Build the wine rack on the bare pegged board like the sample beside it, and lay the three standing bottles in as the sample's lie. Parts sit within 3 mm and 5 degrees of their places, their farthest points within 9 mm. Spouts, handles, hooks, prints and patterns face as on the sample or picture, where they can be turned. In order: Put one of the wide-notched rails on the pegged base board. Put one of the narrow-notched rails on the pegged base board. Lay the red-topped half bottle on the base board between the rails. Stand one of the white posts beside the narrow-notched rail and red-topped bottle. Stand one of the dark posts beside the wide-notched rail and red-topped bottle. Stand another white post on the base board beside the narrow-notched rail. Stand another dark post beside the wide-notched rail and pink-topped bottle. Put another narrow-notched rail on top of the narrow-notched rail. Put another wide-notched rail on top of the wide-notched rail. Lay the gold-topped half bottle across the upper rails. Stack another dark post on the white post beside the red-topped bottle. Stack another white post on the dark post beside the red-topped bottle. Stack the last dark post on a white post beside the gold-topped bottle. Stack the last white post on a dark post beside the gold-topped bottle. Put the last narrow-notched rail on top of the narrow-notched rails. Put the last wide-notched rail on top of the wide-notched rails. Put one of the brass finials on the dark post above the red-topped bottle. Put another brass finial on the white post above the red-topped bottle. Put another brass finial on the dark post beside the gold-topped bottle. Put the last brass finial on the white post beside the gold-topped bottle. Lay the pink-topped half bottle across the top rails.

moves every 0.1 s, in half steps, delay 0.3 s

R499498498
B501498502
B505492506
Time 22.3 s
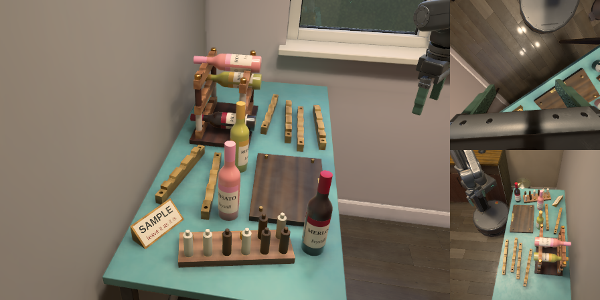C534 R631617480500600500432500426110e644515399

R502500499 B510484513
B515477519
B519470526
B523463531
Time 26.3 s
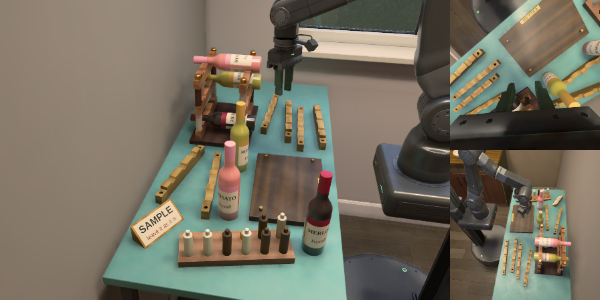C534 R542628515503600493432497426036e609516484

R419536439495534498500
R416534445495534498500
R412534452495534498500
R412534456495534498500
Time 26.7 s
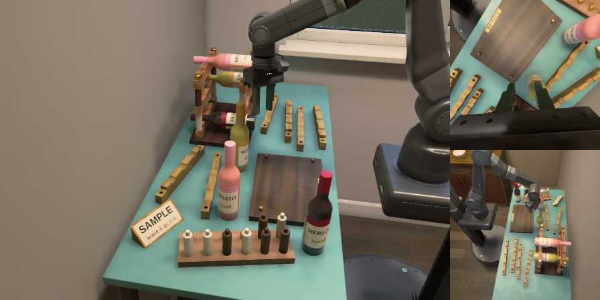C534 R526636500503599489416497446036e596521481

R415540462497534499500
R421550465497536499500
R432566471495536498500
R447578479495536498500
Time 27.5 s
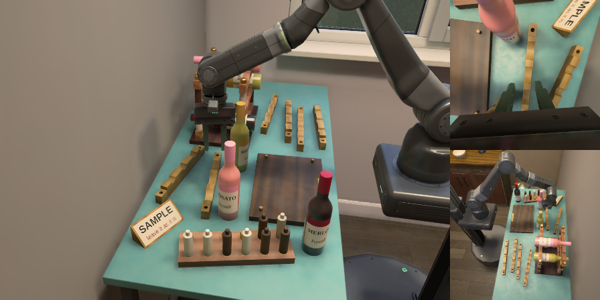C534 R493659483500598482400500496036e566542477

R503526501
hold
hold
hold
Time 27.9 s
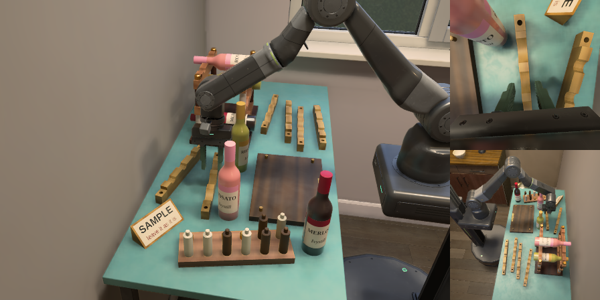C534 R492674483499598481401500510036e558550477

hold
hold
R503496501
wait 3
R502518499498500501500
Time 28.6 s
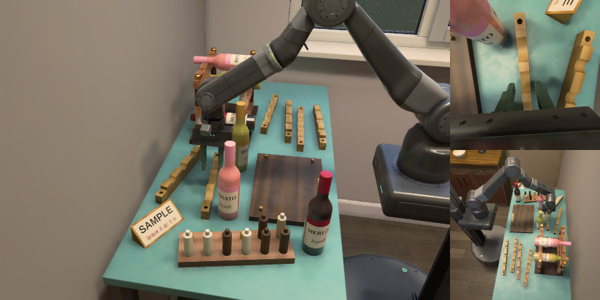C534 R492674483498598481400500510036e558551477

R502538499
R500550500
R502552499
R502548499
R503538501
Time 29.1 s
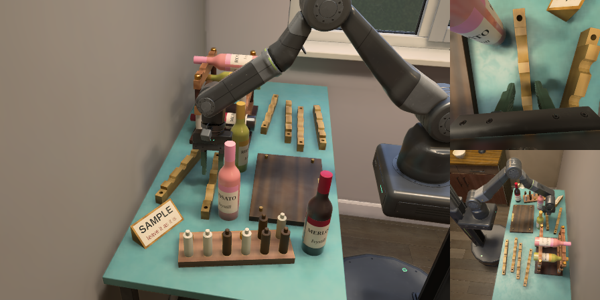C534 R492679483498598481400500510036e556553477

R503520501
hold
hold
R502498499500500500464
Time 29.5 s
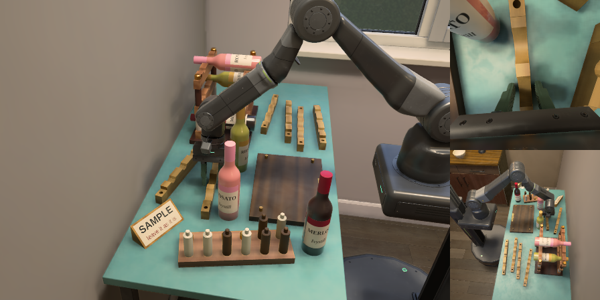C534 R492689483498598481400500510036e551559477

hold
hold
hold
R501494502
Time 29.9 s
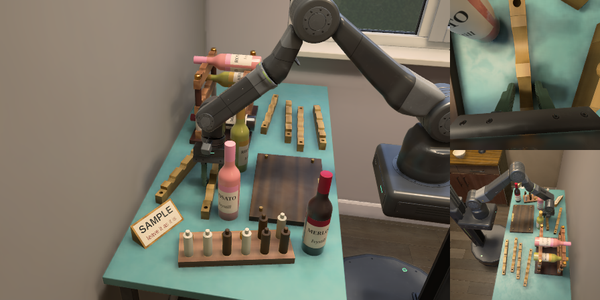C534 R492689483498598481400500510033e551560477

R501474502
R502448499
R502420499
R502402499
R501392502
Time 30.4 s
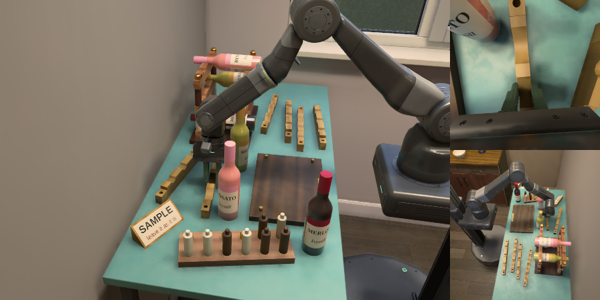C534 R492687483498598481400500510022e552559477

R503390501
R503390501500502500500
R502390499
R500390500
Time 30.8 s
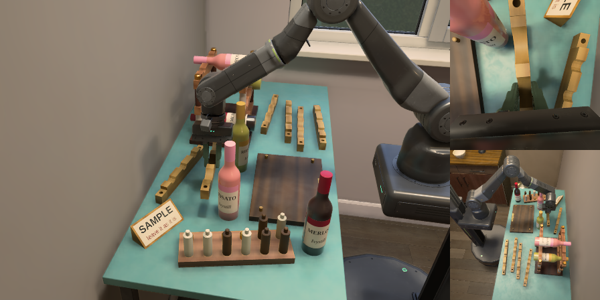C534 R492668483498598481400500510022e560547477

R503392501
R520398499
R540406500
R569428500500502500500
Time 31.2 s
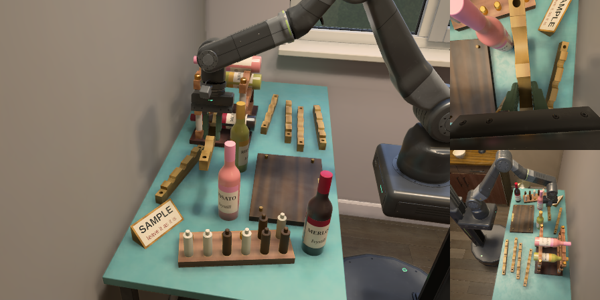C534 R492644483498598481401500511022e571537477

R589450501
R603464501
R605470500
R600482500
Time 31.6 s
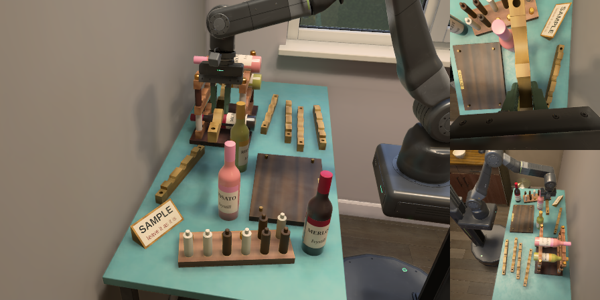C534 R500625483497598481401500511022e584527476

R589496501499502498500
R565532502
R538568501
R515592499
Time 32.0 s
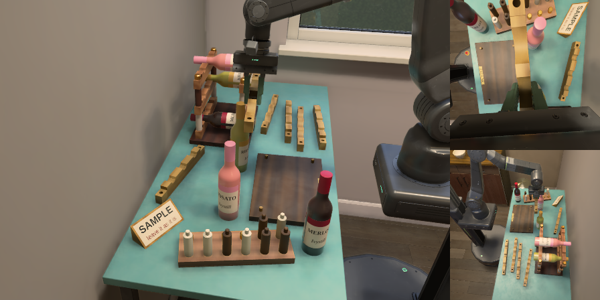C534 R522619483497598481401499512022e604517476

R504602500
R502602499
R502594499501502502500
R502574499
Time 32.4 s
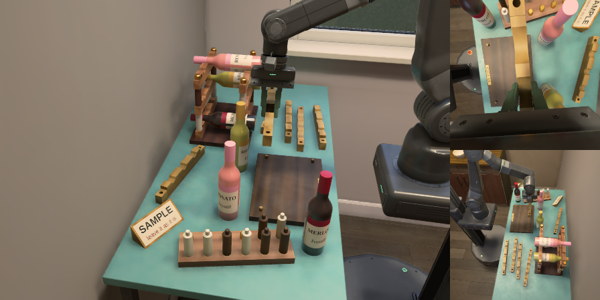C534 R531631483498598480401500513022e604517476

R503552501
R503524501500500500500
R503506501
hold
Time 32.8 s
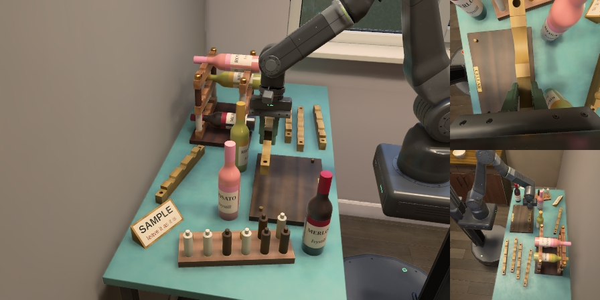C534 R531652483497598481401500513022e591523477

hold
R502520499
R502546499
R502572499
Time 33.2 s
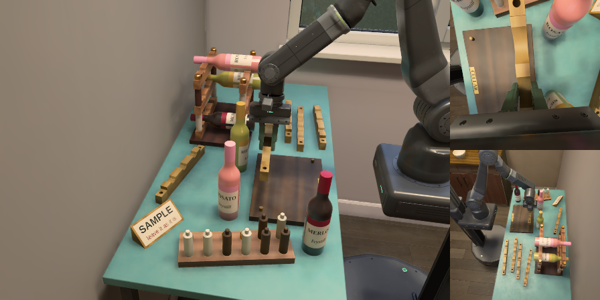C534 R531655483497598481401500513022e588525477

R502584499
R502578499
R503562501
R503542501
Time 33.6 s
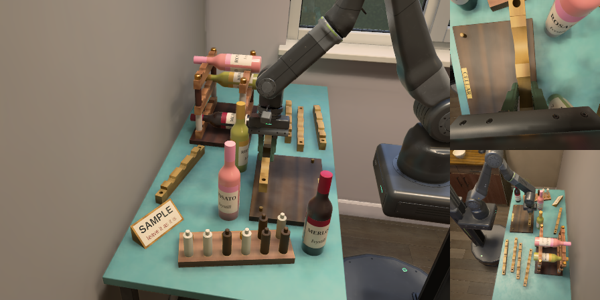C534 R531667483498598480401500513022e581529477

R503528501
R502520499
R502518499
R504522498
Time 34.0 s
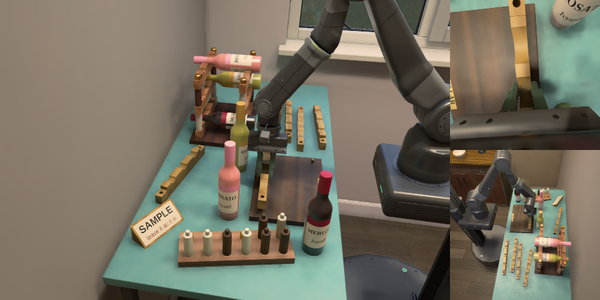C534 R531679483497598481401500513022e571537478

R504522498
R504508498
R504500498
hold
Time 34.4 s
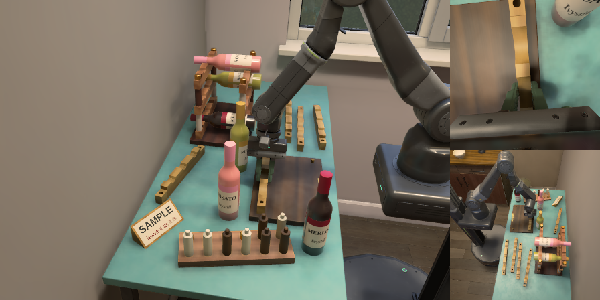C534 R531684483497598481401500513022e567540478

hold
R502500499500500500514
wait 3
R503498501
hold
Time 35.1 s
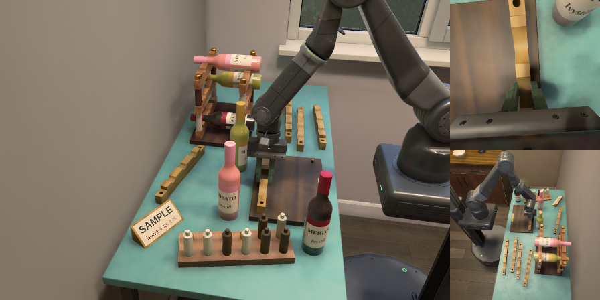C534 R531684483497598481401500513022e567541478

R503484501
R502460499
R496432495
R483412493500502500500
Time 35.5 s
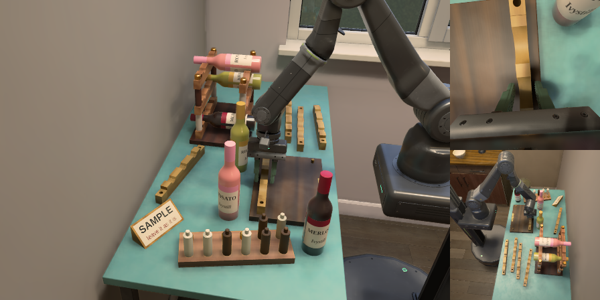C534 R531684483497598481401500513036e567541478

R459418484500504500500
R430444474500508500500
R406470470500510500500
R394486474500510500500
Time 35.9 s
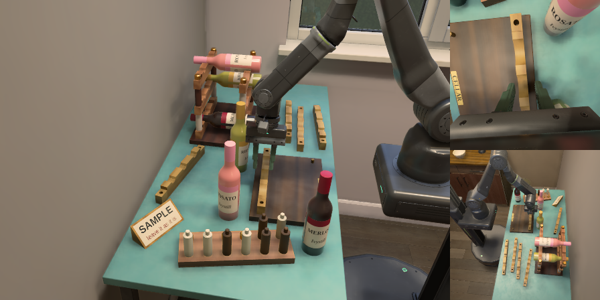C534 R528669482497598481401500514036e576533477

R391494486500510500500
R390494502500512500500
R394494520500512500500
R399494538501512502500
